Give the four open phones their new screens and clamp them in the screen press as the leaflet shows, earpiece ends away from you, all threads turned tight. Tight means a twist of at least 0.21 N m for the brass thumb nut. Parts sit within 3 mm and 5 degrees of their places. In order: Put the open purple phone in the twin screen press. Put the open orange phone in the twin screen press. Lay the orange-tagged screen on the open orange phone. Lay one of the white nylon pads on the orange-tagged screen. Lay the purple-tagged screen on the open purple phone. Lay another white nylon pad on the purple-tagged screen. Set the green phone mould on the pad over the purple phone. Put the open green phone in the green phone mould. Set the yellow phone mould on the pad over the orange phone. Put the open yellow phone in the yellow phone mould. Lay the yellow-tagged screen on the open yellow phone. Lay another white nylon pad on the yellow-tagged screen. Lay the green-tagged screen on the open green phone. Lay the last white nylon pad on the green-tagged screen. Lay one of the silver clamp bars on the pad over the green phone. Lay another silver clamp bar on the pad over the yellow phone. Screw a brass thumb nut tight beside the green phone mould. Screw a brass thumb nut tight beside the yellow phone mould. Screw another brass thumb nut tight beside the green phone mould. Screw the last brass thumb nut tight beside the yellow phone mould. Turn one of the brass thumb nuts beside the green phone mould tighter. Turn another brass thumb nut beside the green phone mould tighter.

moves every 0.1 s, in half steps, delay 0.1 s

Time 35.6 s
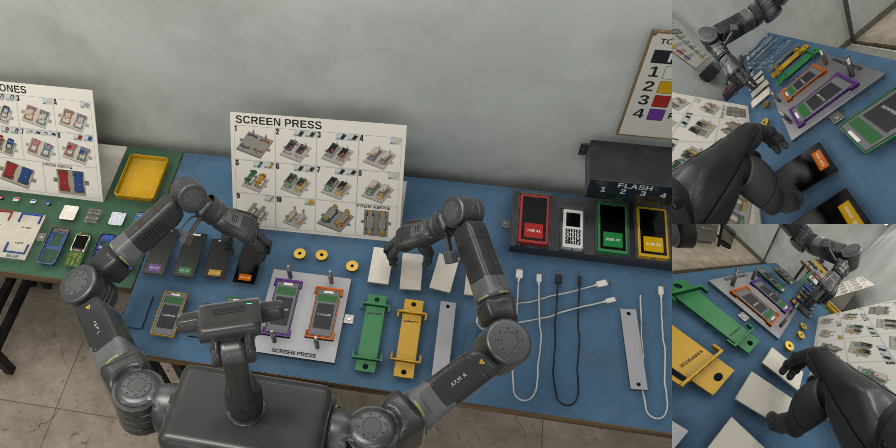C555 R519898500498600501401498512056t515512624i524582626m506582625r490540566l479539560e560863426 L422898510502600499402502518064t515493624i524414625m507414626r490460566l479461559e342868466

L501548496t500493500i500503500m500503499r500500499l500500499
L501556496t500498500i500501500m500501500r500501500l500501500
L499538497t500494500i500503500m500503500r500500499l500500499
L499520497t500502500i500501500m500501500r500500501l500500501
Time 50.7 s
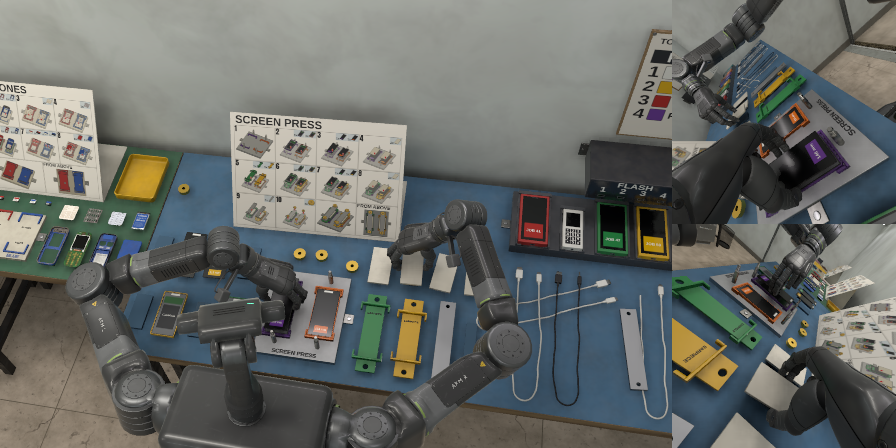C555 R520901499497600500401497513047t516515625i524577625m506577625r490541563l479539557e560865426 L444900477503600504402502519052t515488625i523421625m506421626r490459563l478461557e345868468

hold
L497504497506498500500
L497510497513498500500
L495514494
L497514497
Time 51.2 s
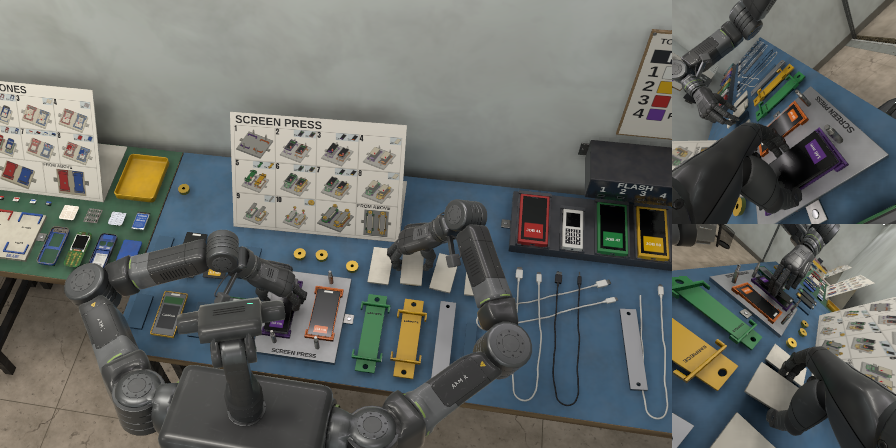C555 R520901499497600500401497513047t516515625i524577625m506577625r490541563l479539557e560865426 L444902477503600509402501518052t515488625i523421625m506421626r490459563l478461557e344869467

L499508497
hold
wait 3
L501500498
L503500497
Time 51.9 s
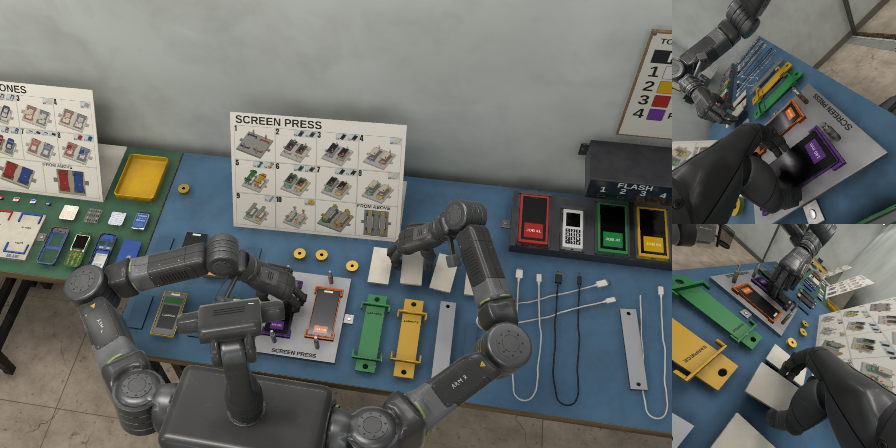C555 R520901499497600500401497513047t516515625i524577625m506577625r490541563l479539557e560865426 L444903477503599510402501518052t515488625i523421625m506421626r490459563l478461557e344869467

hold
hold
hold
Rt499505499i500497500m500498500r500500499 Lt500497500l500500499
Rt499508499i500496500m500497500r500500498l500501498 L499498497502502501500t500499500i500501500m500501500l500500499
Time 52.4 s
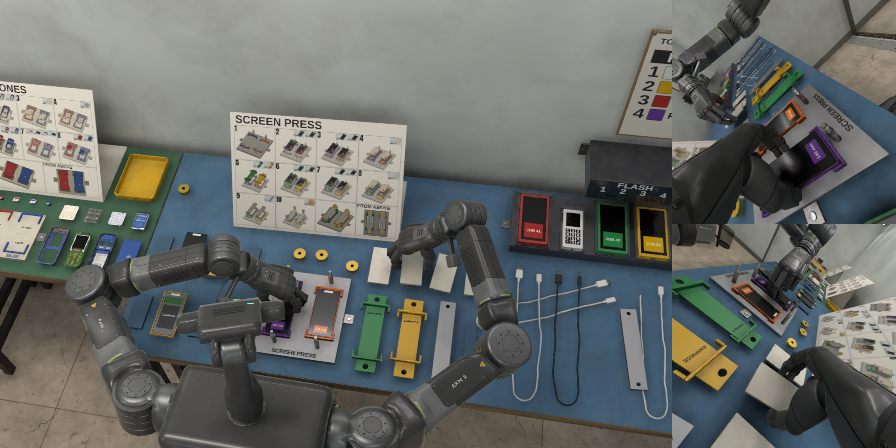C555 R520901499497600500401497513047t516515625i524577625m506577625r490541563l479539557e560865426 L444903476503599510402501518052t515488625i523421625m506421626r490459563l478461557e344870467

Rt500508499m500496500r500500497 Lt500501500i500499500m500499500l500500501
R499494497i499496500l500500498 L498496499500500500500t500501500i500498500m500498500l500500501
R499478497m500496499r500500497l500501498 L498482499t500502500i500498500m500497500
R492458493503500499500r500501498 L496468499t500503500i500497500m500497500
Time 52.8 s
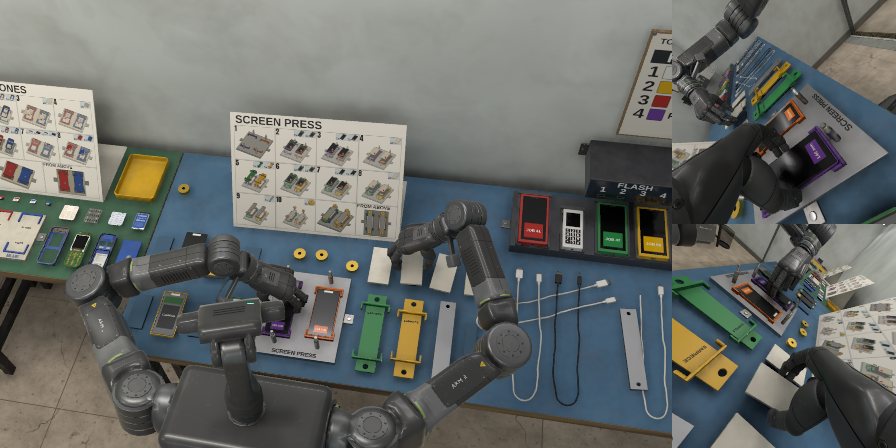C555 R520901499497600500401497513046t515516624i524577625m506577626r490541560l479540555e560865426 L444903476502599510402501519055t515490625i523420625m506420626r490459563l478461557e344869467

R470444482e508474494 L487460496t500502500i500496500m500495500r500500501
R443444468504502499500 L473464494r500500502l501500501e478478491
R417460456t501508499r499501499l500500499 L448474492m500498500l501500502
R405478449504502499500 L430484491496500501500r500500502
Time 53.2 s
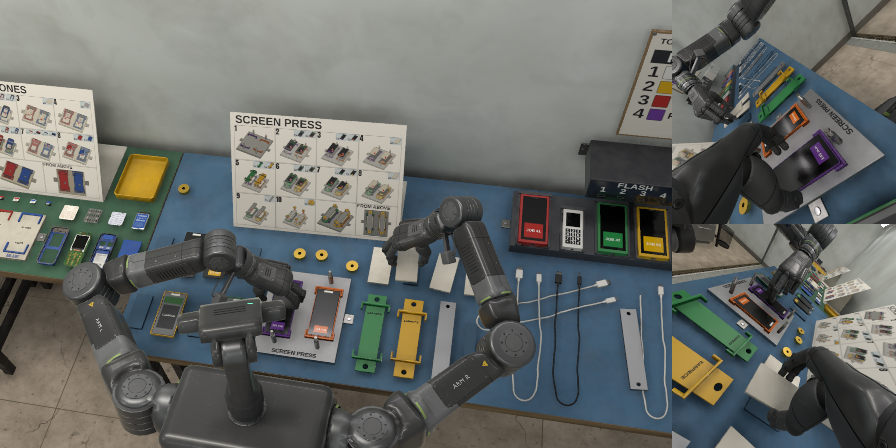C555 R515892497498600502401497513046t515516624i523577626m506577625r490542559l479541553e562861424 L442897476503599510402501518061t515492625i523416625m506415626r490459564l478461558e343867467

R400494446504502499500 L416494488494500500500r500501501
R400498446504504499500 L413498490494500500500
R400498446 L414498488493500502500
R401498446502502501500 L414498488491500501500t500499500
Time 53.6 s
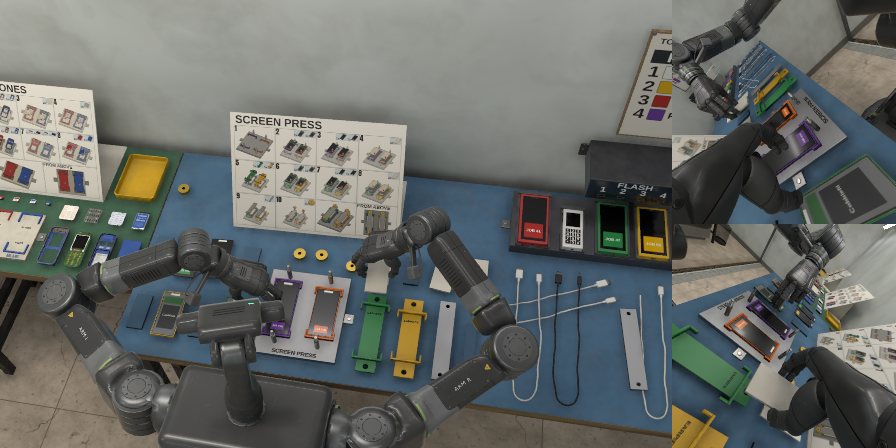C555 R497890487499600505401498515046t515516624i523577626m506577625r490542558l478541552e563862423 L428896474503600507402501518062t515492625i523416625m506415626r490460566l479461559e331865458

R401498446504502501500 L414498488491500501500
R403502447e488494519 L416498488494500500500
R409516451504502501500 L420498488494500500500
R421534457504502501500 L428498490
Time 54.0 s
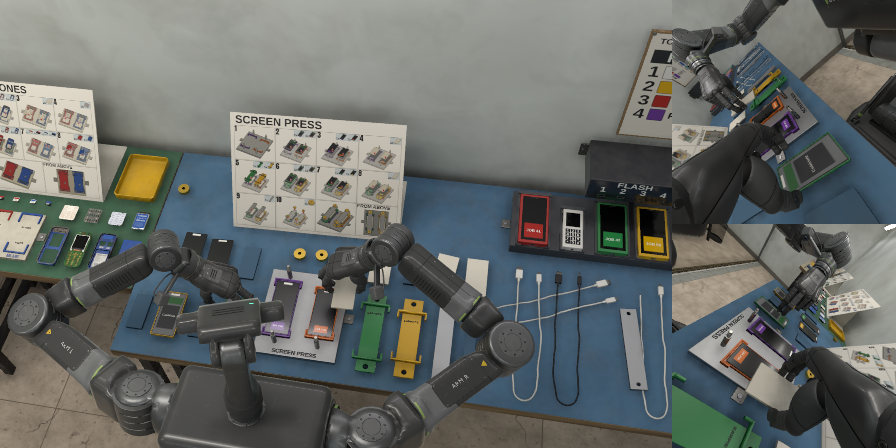C555 R479890478499600507401498516046t515516624i523577626m506577625r490542558l478541552e561861425 L412896472503600503402502518061t515491625i523416625m506415626r490460566l479461559e319864446

R452546473 L444500493
R479546485 L460498494497500501500
R497530495500500500500 L480498496
L492498498499500502500
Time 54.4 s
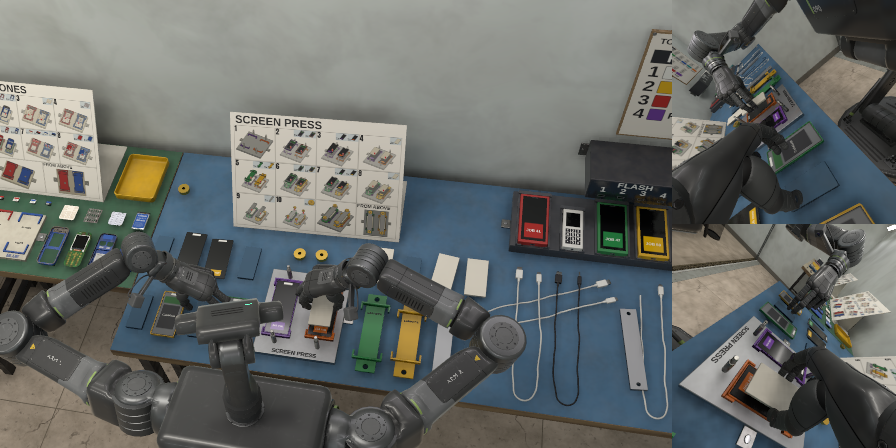C555 R467898472499600508402497517046t515516624i523577626m506577625r490542558l478541552e558864428 L400896471503600500402503518061t515491625i523416625m506415626r490460566l479461559e313861436

L501498498
hold
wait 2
R503498499
L504498495
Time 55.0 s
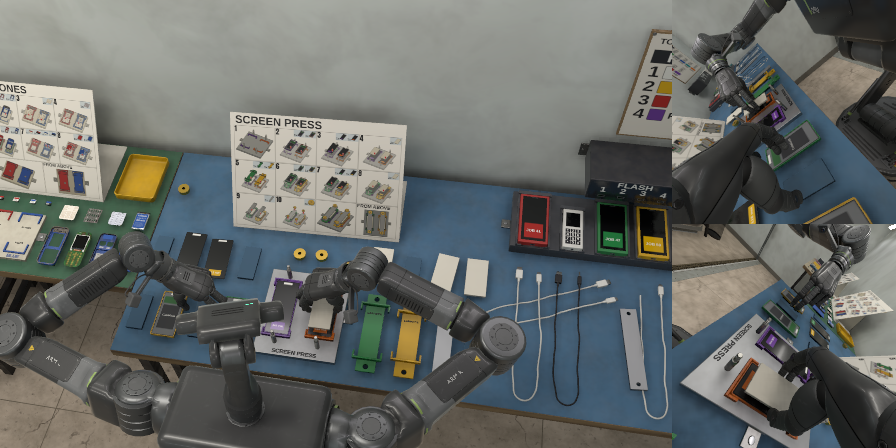C555 R467899472499600508402498517046t515516624i523577626m506577625r490542558l478541552e558865428 L399896471502600500402502518061t515491625i523416625m506415626r490460566l479461559e312861435

R503498499
hold
hold
R503504497
R503508497
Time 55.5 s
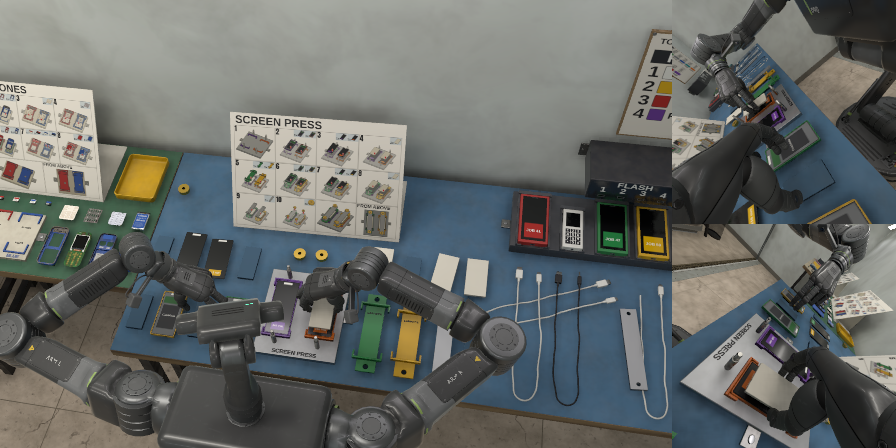C555 R468899472499600508402497517046t515516624i523577626m506577625r490542558l478541552e558865428 L399896470502600500402502518061t515491625i523416625m506415626r490460566l479461559e312861435

R503516497499500502500
R503516497
R503512497
hold
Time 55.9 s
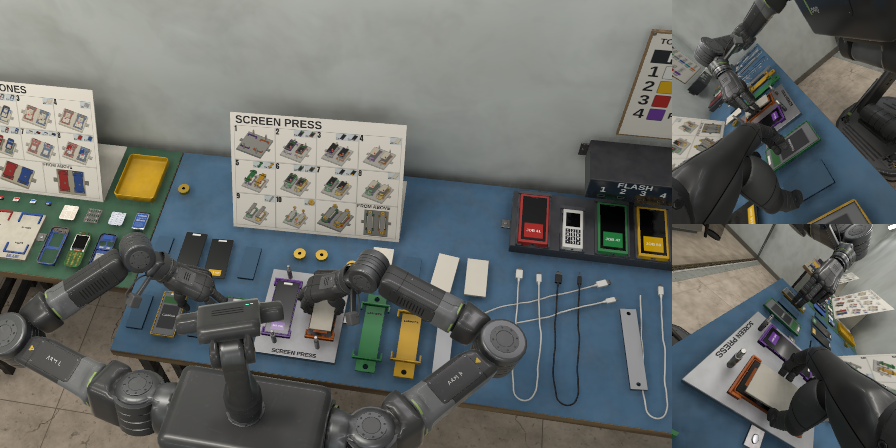C555 R468902472498600508402497517046t515516624i523577626m506577625r490542558l478541552e559867427 L399896470502600500402502518061t515491625i523416625m506415626r490460566l479461559e312861435

hold
R501500498500502500500t500504500i500498500m500498500
Rt501500500i500499500m500499500
R499500497t500499500i500501500m500501500
R501498498t500499500i500502500m500502500
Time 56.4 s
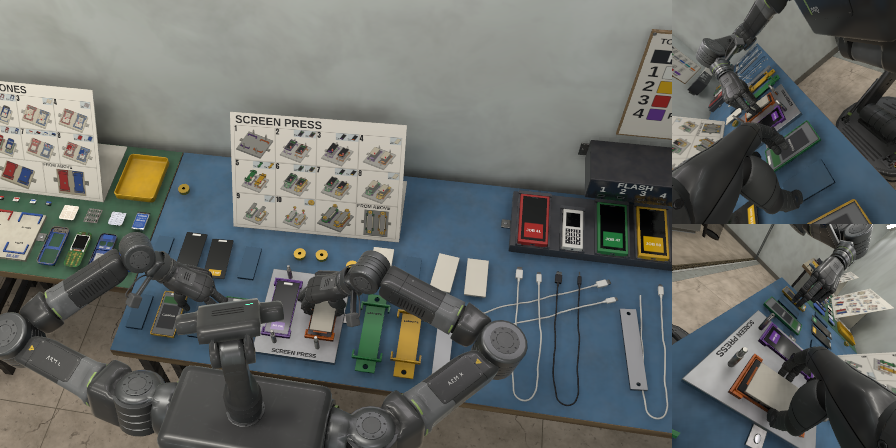C555 R468903472498600508402497518047t515515625i523577626m506577625r490542558l478541552e559867427 L399896470502600500402502518061t515491625i523416625m506415626r490460566l479461559e312861435

R501484498t500498500i500503500m500503500
R503466499t500498500i500503500m500504500
R507444504t500497500i500504500m500504500r500499502l500500501
R517434514r500498504l501498503
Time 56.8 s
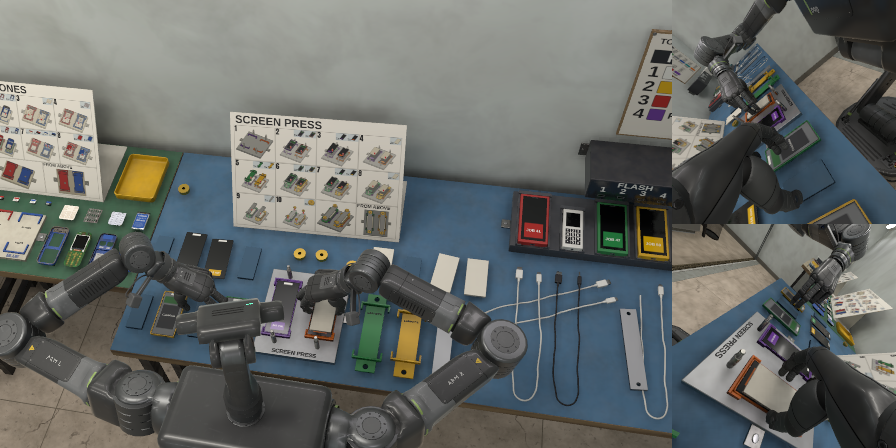C555 R468900472498600508402497518052t515513625i523580626m506580625r490542558l478541552e559866427 L399896470502600500402502518061t515491625i523416625m506415626r490460566l479461559e312861435

R543442538498500499500r500500504
R567460561r500500504l501498503e505480497
R585480577496500501500l500500502e503490499
R588490580494500500500r500500502l500500502e497496503
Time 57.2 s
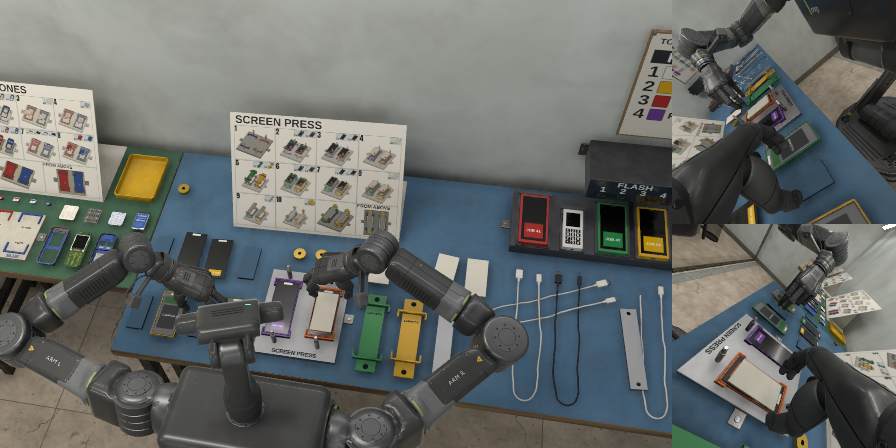C555 R475890478498600507402497518057t515511625i524583626m506583625r490541562l479539556e559862428 L399896470502600500402502518061t515491625i523416625m506415626r490460566l479461559e312861435

R588498580494500500500r500500502l500500502e490500512
R588502582494500500500e483500520
R584514579496500501500l500500502e480504525
R575524569496500499500r500499501e478504524
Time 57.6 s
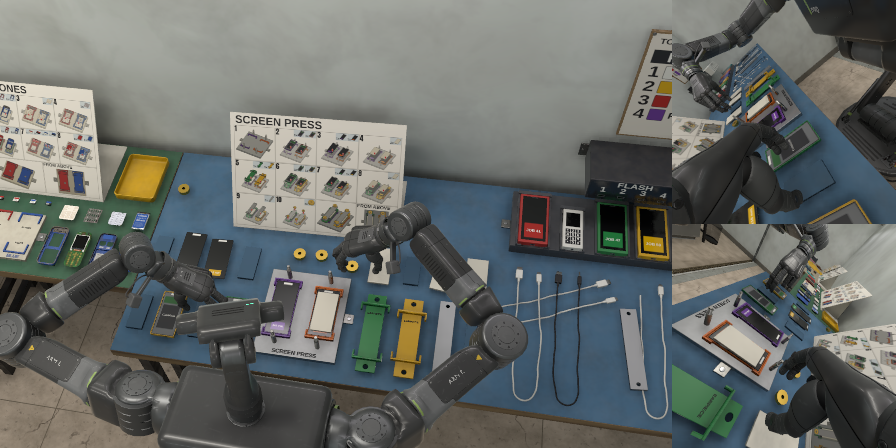C555 R492890494498600502402497518057t515511625i524583626m506583625r490541565l478539558e558861429 L399896470502600500402502518061t515491625i523416625m506415626r490460566l479461559e312861435

R553540546
R526546523
R507534504
hold
